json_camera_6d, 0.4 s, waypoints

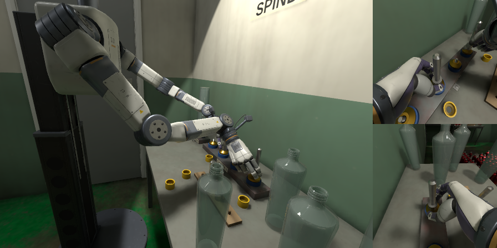R 268 183 662, 53 81 24, -3 30 -95, 40, tips 15 19 124, 24 74 125, 6 74 125, -10 40 66, -21 39 59. L 198 120 872, -14 95 -28, -98 -10 17, 22, tips 22 -26 125, 25 -64 125, 5 -63 123, -10 -43 56, -22 -42 51. Base. Camera 1166, 4 -95 -30
{"right": {"position": [0.268, 0.183, 0.662], "rotation": [0.847, -0.499, -0.181, -0.027, 0.300, -0.954], "gripper": 0.040, "thumb": [0.015, 0.019, 0.124], "index": [0.024, 0.074, 0.125], "middle": [0.006, 0.074, 0.125], "ring": [-0.010, 0.040, 0.066], "little": [-0.021, 0.039, 0.059]}, "left": {"position": [0.198, 0.120, 0.872], "rotation": [-0.138, -0.297, -0.945, -0.980, -0.096, 0.173], "gripper": 0.022, "thumb": [0.022, -0.026, 0.125], "index": [0.025, -0.064, 0.125], "middle": [0.005, -0.063, 0.123], "ring": [-0.010, -0.043, 0.056], "little": [-0.022, -0.042, 0.051]}, "base": [0.000, 0.000, 0.000]}

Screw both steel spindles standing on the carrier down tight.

{"right": {"position": [0.268, 0.184, 0.661], "rotation": [0.827, -0.561, 0.016, 0.223, 0.302, -0.927], "gripper": 0.040, "thumb": [0.015, 0.019, 0.124], "index": [0.024, 0.074, 0.125], "middle": [0.006, 0.075, 0.125], "ring": [-0.010, 0.040, 0.066], "little": [-0.021, 0.039, 0.059]}, "left": {"position": [0.196, 0.121, 0.871], "rotation": [0.074, -0.283, -0.956, -0.997, -0.029, -0.069], "gripper": 0.042, "thumb": [0.015, -0.018, 0.124], "index": [0.024, -0.074, 0.125], "middle": [0.006, -0.075, 0.125], "ring": [-0.010, -0.041, 0.060], "little": [-0.021, -0.040, 0.054]}, "base": [0.000, 0.000, 0.000]}
